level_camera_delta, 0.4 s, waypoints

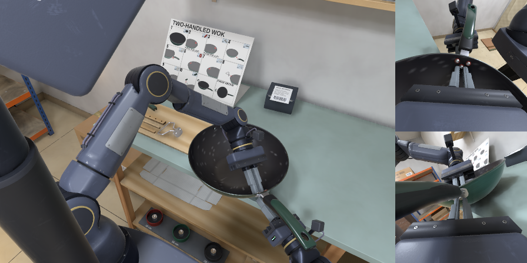R 191 691 461, -47 -8 88, 80 38 46, 7. L 179 680 495, 29 55 -78, -89 -13 -43, 8. Base. Camera 746, 0 67 74, 100 0 0

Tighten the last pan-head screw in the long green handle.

R499499500492493520497 L502499501521521448505 B500500500
